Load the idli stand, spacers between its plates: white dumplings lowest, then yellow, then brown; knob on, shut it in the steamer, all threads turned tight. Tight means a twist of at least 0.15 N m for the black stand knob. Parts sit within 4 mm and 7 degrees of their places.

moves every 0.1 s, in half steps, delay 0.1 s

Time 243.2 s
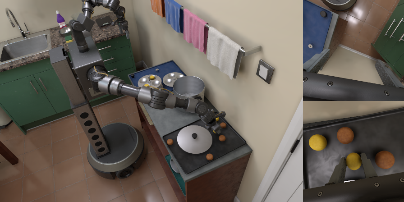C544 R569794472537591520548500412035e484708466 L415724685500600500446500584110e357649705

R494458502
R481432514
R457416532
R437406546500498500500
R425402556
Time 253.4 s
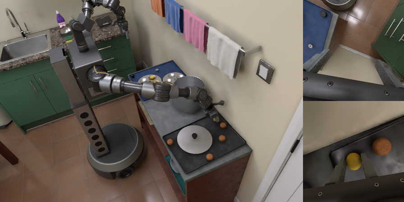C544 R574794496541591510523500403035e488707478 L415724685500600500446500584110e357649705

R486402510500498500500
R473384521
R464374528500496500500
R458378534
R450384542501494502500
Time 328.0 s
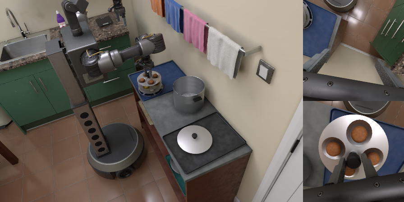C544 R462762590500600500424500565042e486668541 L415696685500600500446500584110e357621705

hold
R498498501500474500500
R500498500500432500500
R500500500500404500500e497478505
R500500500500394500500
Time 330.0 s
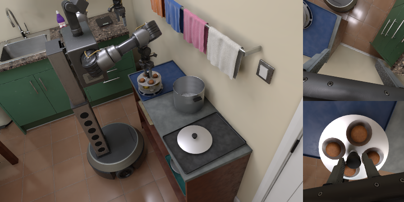C544 R462762591500600500581500441042e481652548 L415696685500600500446500584110e357621705

R500500500500394500500e500498500
R500500500500396500500
R500500500500396500500e503502497
R502500499500394500500e505504494
R500500500500394500500
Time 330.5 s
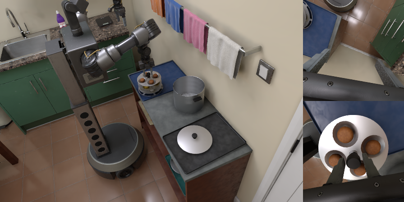C544 R462762591500600500595500532042e479650549 L415696685500600500446500584110e357621705

R500500500500394500500e500500500
R499500498500394500500
R499500498500392500500
R500500500500394500500
R500498500500396500500
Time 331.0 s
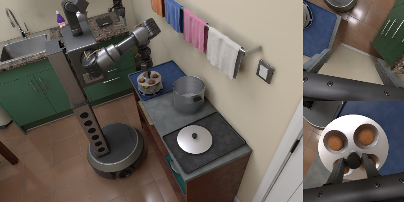C544 R462762590500600500517500599042e479648550 L415696685500600500446500584110e357621705

R500498500500396500500
R500500500500420500500
R500500500498462501500
hold
R500500500500500500500
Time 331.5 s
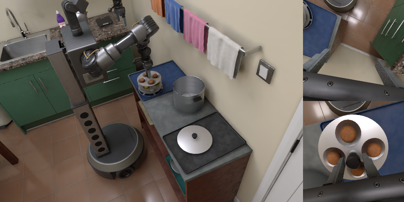C544 R462762591500600500463500593042e477646552 L415696685500600500446500584110e357621705

hold
R499500498500500500460
R499500498500500500460
R500500500500500500460
R500500500500500500468
hold
R500500500500526500500
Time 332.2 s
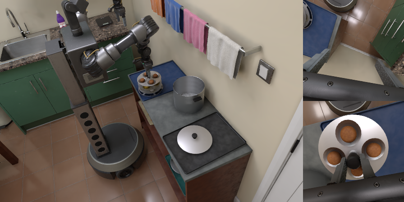C544 R462762591500600500463500593031e477646552 L415696685500600500446500584110e357621705

R500500500500568500500
R500500500500596500500
R500500500500606500500
R500500500500604500500
R500500500500604500500e511518488
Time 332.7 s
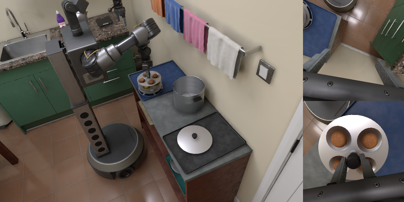C544 R462762591500600500523500597031e479650550 L415696685500600500446500584110e357621705

R500500500500604500500
R500500500500606500500
R500500500500606500500e508516491
R500500500500604500500
R500500500500604500500
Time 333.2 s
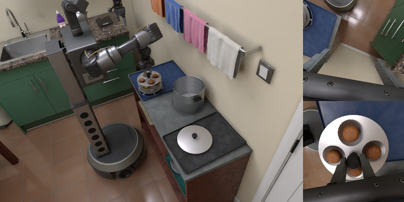C544 R462762591500600500593500538031e482655547 L415696685500600500446500584110e357621705

R500500500500604500500
R500500500500606500500e505516494
R499500498500604500500
R500500500500606500500
R500500500500604500500
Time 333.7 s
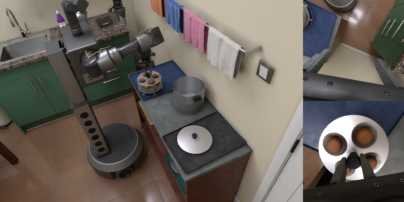C544 R462762591500600500584500446031e484659544 L415696685500600500446500584110e357621705

R500500500500606500500
R500500500500606500500e505516494
R500500500500604500500
R500500500500606500500
R500500500500604500500
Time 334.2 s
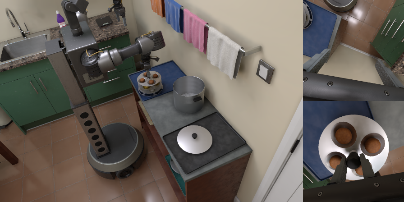C544 R462762591500600500504500400031e485665542 L415696685500600500446500584110e357620705

R500500500500604500500e501512498
R500500500500604500500
R498500501500606500500e499494502
R500500500500606500500
R500500500500606500500e500502500
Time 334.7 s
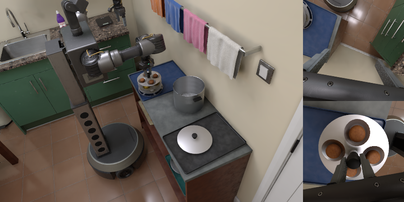C544 R462762590500600500421500439031e486668541 L415696685500600500446500584110e357620705

R500500500500604500500e500502500
R500500500500606500500e499492502
R500500500500606500500
R500500500500604500500
R500500500500580500500e501510498
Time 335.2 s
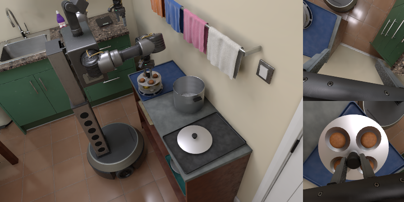C544 R462762590500600500404500529031e486668541 L415696685500600500446500584110e357621705

R500500500500538500500
hold
hold
R500500500500500500511
hold
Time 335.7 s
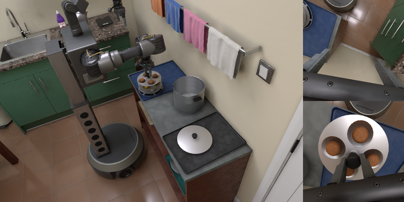C544 R462762590500600500421500561031e486669541 L415696685500600500446500584110e357621705

hold
hold
R500500500500498500500
R500500500500470500500
R500500500500428500500
R500500500500398500500
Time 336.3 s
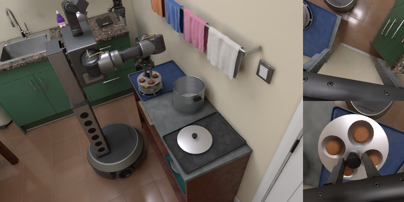C544 R462762591500600500416500555042e486669541 L415696685500600500446500584110e357621705

R498500501500388500500e496476507
R499498498500386500500
R500498500500388500500
R500500500500388500500
R500500500500388500500e493478511
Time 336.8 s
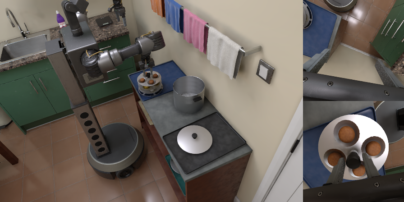C544 R462762591500600500408500461042e485664543 L415696685500600500446500584110e357621705

R500500500500388500500
R500500500500388500500
R499500498500388500500e491478511
R499498498500388500500
R500498500500388500500
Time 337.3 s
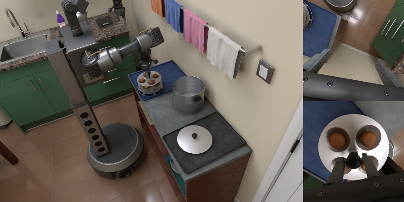C544 R462763591500600500486500401042e483659545 L415696685500600500446500584110e357621705

R500500500500388500500
R500500500500388500500e491478511
R500500500500388500500
R500500500500390500500
R499500498500388500500e490478509
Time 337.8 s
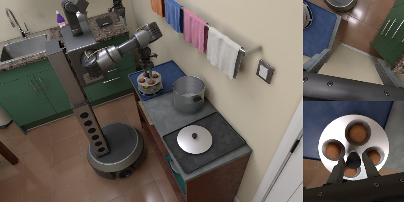C544 R462762591500600500577500436042e481653548 L415696685500600500446500584110e357621705

R499498498500386500500
R500498500500388500500e498494501
R500500500500388500500
R500500500501388502500e501502498
R500500500500388500500e503504497
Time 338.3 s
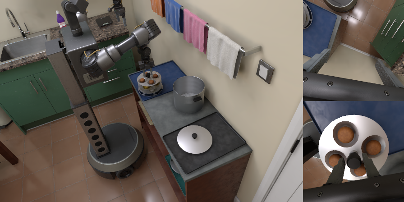C544 R462762590501600500594500533042e479650549 L415696685500600500446500584110e357621705

R500500500500388500500
R500500500500388500500e503506497
R500500500500388500500
R500500500500388500500
R502498499500388500500
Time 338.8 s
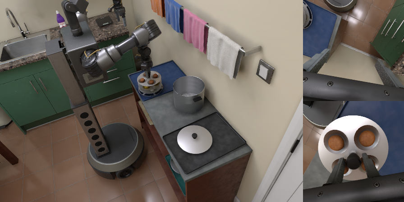C544 R462762591500600500522500598042e480651549 L415696685500600500446500584110e357621705

R500500500500416500500
R500500500500458500500
hold
hold
R499500498500502500460
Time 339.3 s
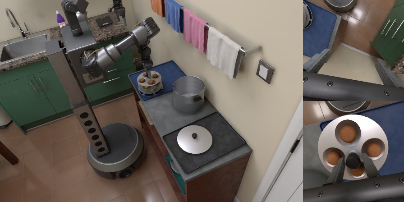C544 R462762591500600500463500593042e478648551 L415696685500600500446500584110e357621705

R499500498500500500460
R500500500500500500460
hold
hold
R500500500500526500500
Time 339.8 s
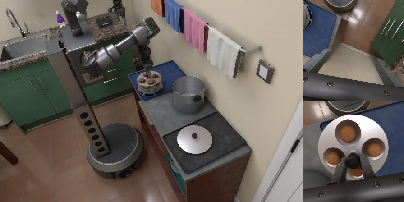C544 R462762590500600500464500593031e478648550 L415696685500600500446500584110e357621705

R500500500500568500500
R500500500500596500500
R500500500500606500500
R500500500500606500500e508512491
R500500500500604500500
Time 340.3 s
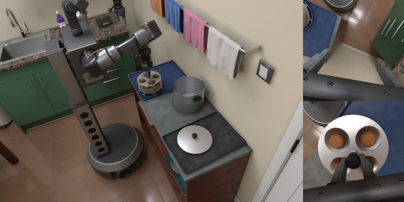C544 R462762590500600500532500595030e480652548 L415696685500600500446500584110e357621705

R500500500500606500500
R500500500500606500500
R500500500500606500500
R500500500500604500500
R500500500500606500500
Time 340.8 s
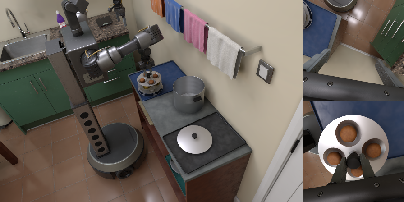C544 R462762590500600500596500528030e483656546 L415696685500600500446500584110e357621705

R500500500500606500500e505514494
R500500500500606500500
R498500501500604500500
R498500501500606500500
R498500501500606500500
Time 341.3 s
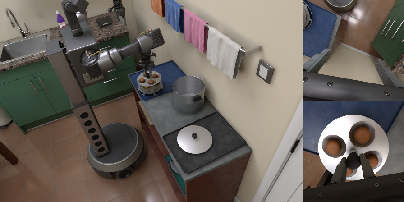C544 R462763590500600500578500437030e484661544 L415696685500600500446500584110e357621705

R498500501500604500500e506516492
R498500501500606500500
R498500501500606500500
R498500501502604499500
R500500500502606499500e504514493
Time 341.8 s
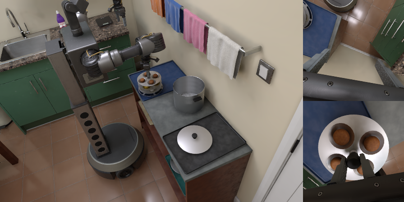C544 R462763590500600500493500400030e486667542 L415696685500600500446500584110e357621705

R500500500500604500500e500498500
R500500500500604500500e499488502
R500500500500606500500
R500500500500606500500e501506498
R500500500500606500500e499494502
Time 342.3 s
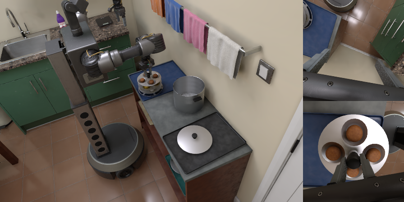C544 R462763590500600500415500448030e486668541 L415696685500600500446500584110e357621705

R500500500500606500500
R500500500500604500500e503508495
R500500500500604500500
R500500500500606500500e499510498
R500500500500580500500
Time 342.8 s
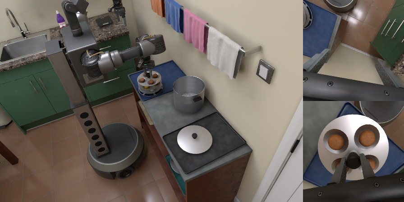C544 R462763590500600500413500549030e486670541 L415696685500600500446500584110e357621705

R500500500500538500500e497498503
hold
hold
R500500500500500500511
hold
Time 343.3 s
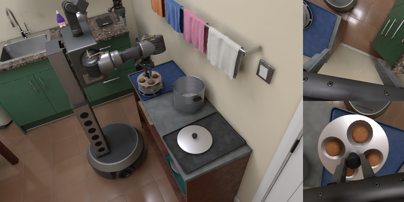C544 R462763590500600500422500563030e486669541 L415696685500600500446500584110e357621705

hold
hold
hold
R500500500500474500500
R500500500500432500500
R500498500500404500500e496478507
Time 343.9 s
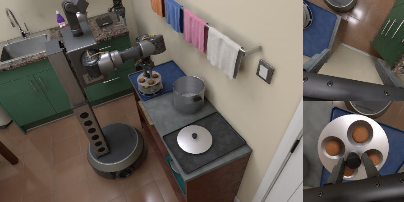C544 R462763591500600500418500557041e486669541 L415696685500600500446500584110e357621705

R498498501500394500500
R500500500499396498500
R499502498500396500500
R500500500500394500500e494480508
R500498500500396500500
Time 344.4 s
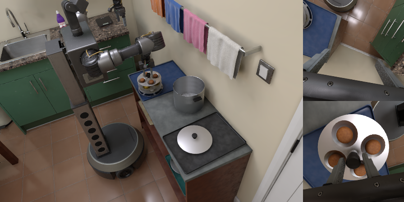C544 R462763591500600500405500469041e485665543 L415696685500600500446500584110e357621705

R500498500500396500500
R500498500500396500500e494478508
R500500500500394500500
R499500498500394500500
R499500498500396500500
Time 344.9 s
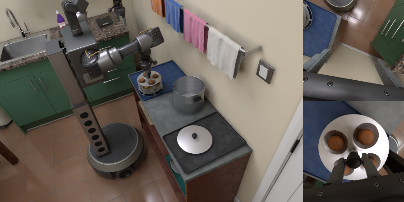C544 R462763591500600500479500402041e483659545 L415696685500600500446500584110e357621705

R500500500500394500500e492476509
R500500500500394500500
R500498500500394500500
R500500500500396500500
R500500500500394500500e489476512
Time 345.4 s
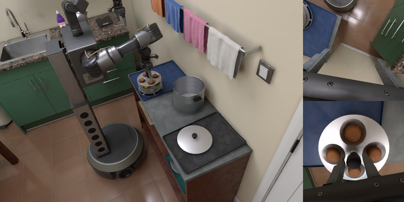C544 R462763591500600500561500421041e482654547 L415696685500600500446500584110e357621705

R499500498500396500500
R499500498500396500500
R500500500500396500500e501500498
R500498500500394500500
R500500500500394500500
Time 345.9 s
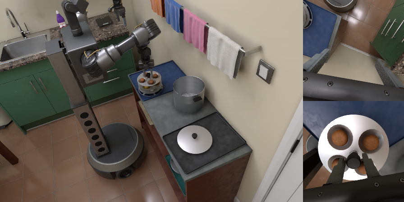C544 R462763591501600500600499504041e480651549 L415696685500600500446500584110e357621705

R502500499500396500500e503502497
R500500500500394500500
R500500500500394500500e503504497
R500500500500396500500e501504498
R500500500500396500500
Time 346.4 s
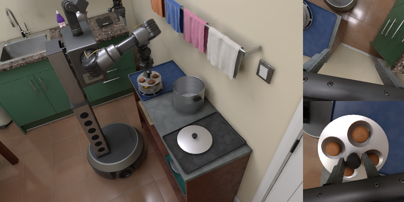C544 R462763591500600500553500585041e480650549 L415696685500600500446500584110e357620705

R500498500498396501500
R500498500498394501500
R500500500500422500500
R499500498500462500500
hold
